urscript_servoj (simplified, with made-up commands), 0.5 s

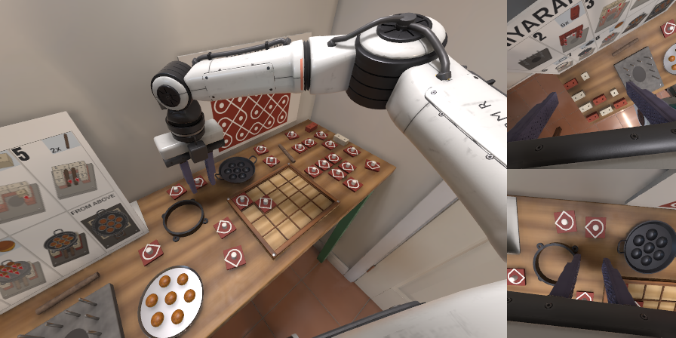R joints 104 6 -106 76 104 -77 50, 504 15 65, 6 2 -100, 30 -95 0, 40. L joints 31 117 -8 117 123 -100 21, 276 430 238, 0 0 -100, 0 -100 0, 128. Torso joints 328. Base. Head -16 45. Camera 148 -22 450, 68 -19 -71, -27 -96 0
right: servoj([1.8150, 0.1016, -1.8565, 1.3278, 1.8226, -1.3429, 0.8680])
right: rq_move(174)
left: servoj([0.5423, 2.0472, -0.1444, 2.0460, 2.1412, -1.7483, 0.3623])
left: rq_move(0)
set_torso([0.328])
set_base([0.000, 0.000, 0.0000])
set_head([-0.2780, 0.7861])

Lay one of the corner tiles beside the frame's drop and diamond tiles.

right: servoj([1.7009, -0.1379, -1.8279, 0.9585, 1.7738, -1.2978, 0.4646])
left: servoj([0.5424, 2.0468, -0.1449, 2.0469, 2.1414, -1.7475, 0.3631])
set_base([0.000, 0.000, 0.0002])
